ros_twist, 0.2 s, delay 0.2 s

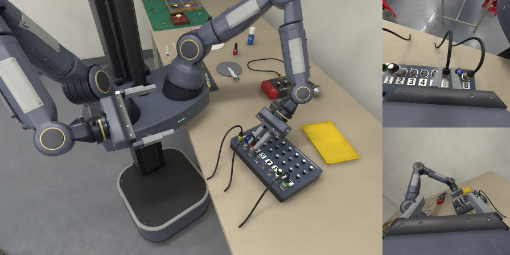R 361 -104 375, 14 99 -7, 90 -16 -41, 110. L 420 207 97, -4 -70 -72, -100 6 0, 17. Base. Camera 760 -275 768, -58 37 -73, 56 83 -2

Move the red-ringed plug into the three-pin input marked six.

right_twist: {linear: {x: 0.000, y: 0.000, z: 0.000}, angular: {x: 0.00, y: 0.00, z: 0.00}}
right_gripper: {position: 0.110}
left_twist: {linear: {x: -0.001, y: 0.000, z: -0.028}, angular: {x: 0.00, y: 0.00, z: 0.00}}
left_gripper: {position: 0.000}
cmd_vel: {linear: {x: 0.000, y: 0.000}, angular: {z: 0.00}}
